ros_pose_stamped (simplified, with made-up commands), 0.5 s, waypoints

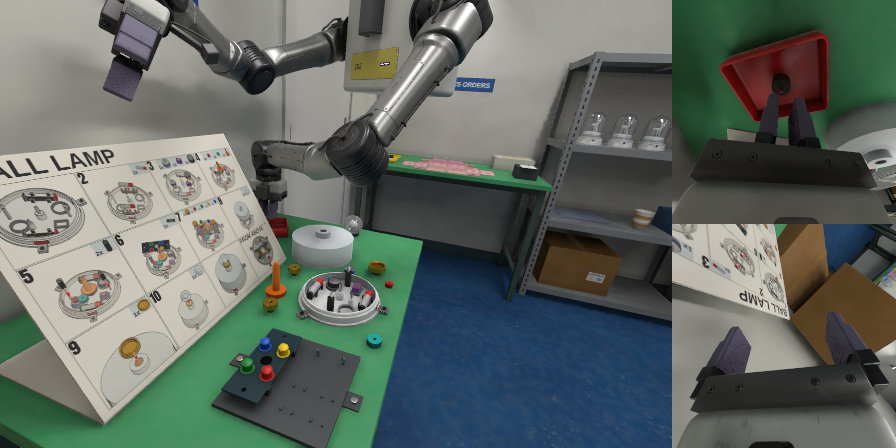R 662 185 402, 35 55 -76, -24 83 50, 94. L 363 -64 63, 1 0 -100, -73 68 -1, 16. Base. Camera 655 778 380, -49 -79 -36, -86 51 7
right_pose: {position: {x: 0.6617, y: 0.1845, z: 0.4024}, orientation: {x: -0.067, y: 0.936, z: 0.279, w: 0.205}}
right_gripper: {position: 0.0940}
left_pose: {position: {x: 0.3629, y: -0.0639, z: 0.0633}, orientation: {x: -0.397, y: 0.918, z: -0.002, w: 0.002}}
left_gripper: {position: 0.0162}
base: {forward: 0.0000, left: 0.0000, turn_left: 0.000}

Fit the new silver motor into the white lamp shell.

right_pose: {position: {x: 0.6614, y: 0.1853, z: 0.4026}, orientation: {x: -0.066, y: 0.936, z: 0.280, w: 0.204}}
left_pose: {position: {x: 0.3086, y: 0.1302, z: 0.0941}, orientation: {x: -0.393, y: 0.919, z: 0.001, w: 0.000}}
left_gripper: {position: 0.0186}
base: {forward: 0.0000, left: -0.0001, turn_left: 0.000}
